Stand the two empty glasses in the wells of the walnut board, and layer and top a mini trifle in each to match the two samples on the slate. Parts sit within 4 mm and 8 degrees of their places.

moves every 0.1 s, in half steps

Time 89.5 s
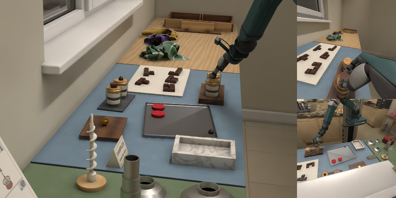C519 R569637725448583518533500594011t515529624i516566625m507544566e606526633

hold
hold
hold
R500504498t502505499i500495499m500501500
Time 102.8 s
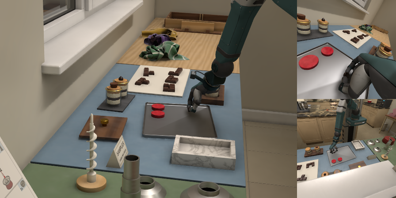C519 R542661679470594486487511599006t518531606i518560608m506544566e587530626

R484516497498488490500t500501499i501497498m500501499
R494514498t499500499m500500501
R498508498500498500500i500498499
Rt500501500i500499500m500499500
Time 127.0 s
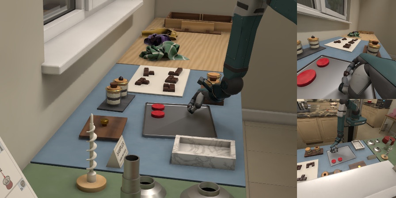C519 R541660680439579509509496600007t518531606i518561608m506544565e585536629

R500500500500504508500m500500502
R500500498502504508500
R500500498502504508500
R500500500502504508500
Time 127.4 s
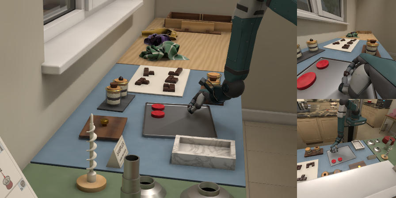C519 R541659680435575511512496599007t518531606i518561608m506544567e585538629

R498500500502504508500
R500500500500504508500
R500500500500504508500
R500500500502502506500
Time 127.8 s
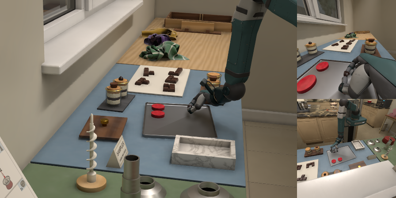C519 R541659680431571514515496599007t518531606i518561608m506544567e585539630

R500500500502502506500
R500502500
hold
hold
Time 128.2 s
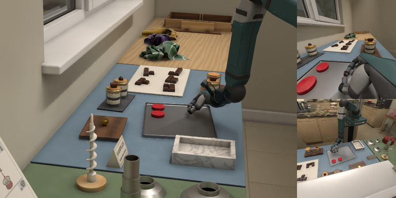C519 R541660680429569515517495599007t518531606i518561608m506544567e584540630

hold
R500500500500502506500
R500500500502504510500
R500500500502504510500
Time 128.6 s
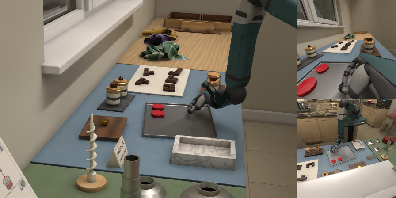C519 R541659680427566517519495598007t518531606i518561608m506544567e584542630

R500502498502504512500
R500504498505506516500
R498506500505506518500
R498508500505506520500
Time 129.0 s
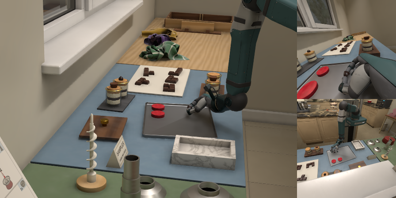C519 R540660680420556522523495597007t518531606i518561608m506544567e583546631

R500512498505506520500
R502510500
hold
hold
hold
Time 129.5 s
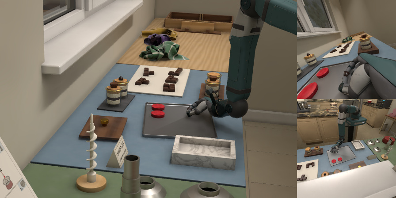C519 R540661680417550525526495597007t518531606i518561608m506544567e583551632

R500506500
R500510500
R500508500
R500506500
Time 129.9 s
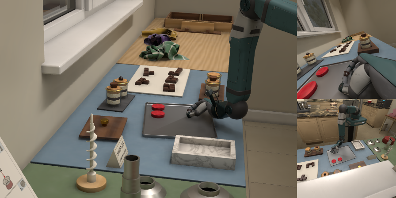C519 R540663680417550525526495597007t518531606i518561608m506544567e583553633

Ri500499500
Rt500499500i500501500
Rt500496501i500503500
Rt499494501i499505499
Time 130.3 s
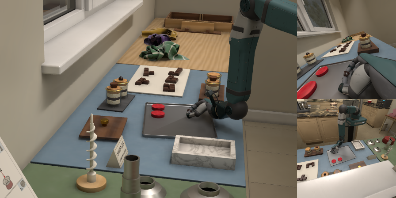C519 R540663680417550525525495597009t518529606i518562608m506544567e583553633

Rt499492500i499509499m500500502
Rt499492501i499507500m500501504
Rt499494500m500501505
Rm500500505
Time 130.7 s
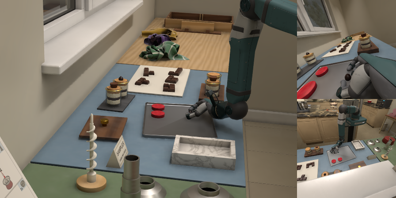C519 R540663680417550525526495597022t517520607i517570608m506545571e583553633

R498496498t498499499m500500505
R498488498m500499505
R500482500498498496500t499501500
R502478500496498488500t500504500i500498500m500499500
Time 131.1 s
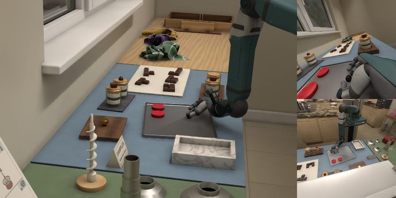C519 R540661680418552524525495597023t516520606i517571608m506544577e583550632

R504480500493496484500t501504500m500500498
R506484498493496482500t501502500i500499500
R510490498491494478500t501502499i501497499m500500498
R514492498491492472500t501502500i500499500m500500499
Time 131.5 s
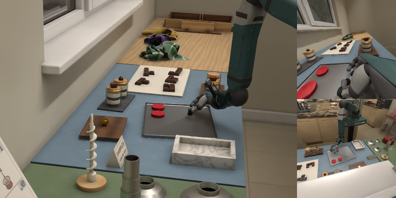C519 R542658680425563518521497598018t517523606i517569607m506544574e585541630

R518492497491488466500t500501500i500498500
R520492497491486464500i500500501
R518494497491488470500t500501500
R514496499495490480500i500501500
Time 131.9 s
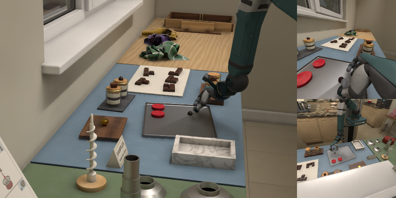C519 R547657679440580508512500599016t517525606i517568608m506544574e588532628

R506498500498494490500
hold
R500500500
hold
R498502500
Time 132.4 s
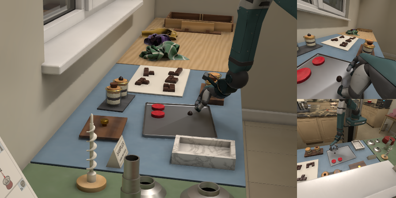C519 R548657679444583505510500600015t517526606i517569608m506544574e589530628

R480512501500496500500
R464524503500494500500
R470528503500494500500
R486526501
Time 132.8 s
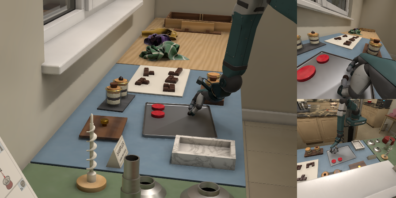C519 R542662679444583503506500600015t517526606i517569608m506544574e586535628

R496520500
R498512500
R500506500
hold
Rt500504500i500495500
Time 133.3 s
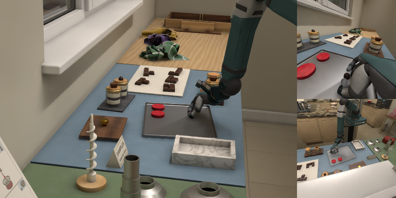C519 R542664679444583504506500600015t517526606i517568608m506544574e585538629

hold
Ri500495500
Rt500503500i501495500
Ri501495500
